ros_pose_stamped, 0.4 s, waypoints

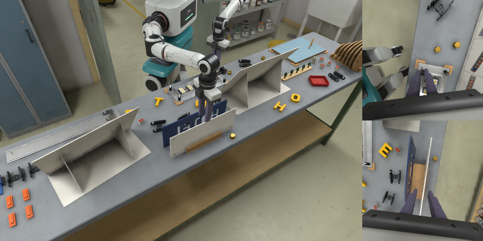R 506 -584 187, 0 0 -100, 85 -53 0, 36. L 349 -27 82, 0 0 -100, 98 -21 0, 14. Base. Camera 768 -1312 940, -32 62 -71, 89 45 -1
right_pose: {position: {x: 0.5056, y: -0.5844, z: 0.1866}, orientation: {x: -0.875, y: -0.483, z: 0.002, w: 0.001}}
right_gripper: {position: 0.0361}
left_pose: {position: {x: 0.3494, y: -0.0267, z: 0.0821}, orientation: {x: -0.778, y: -0.628, z: 0.000, w: 0.001}}
left_gripper: {position: 0.0144}
base: {forward: 0.0000, left: 0.0000, turn_left: 0.000}

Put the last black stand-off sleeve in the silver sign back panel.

right_pose: {position: {x: 0.5065, y: -0.5862, z: 0.1826}, orientation: {x: -0.875, y: -0.483, z: 0.001, w: -0.001}}
left_pose: {position: {x: 0.3494, y: -0.0267, z: 0.0801}, orientation: {x: -0.776, y: -0.631, z: -0.001, w: 0.000}}
left_gripper: {position: 0.0000}
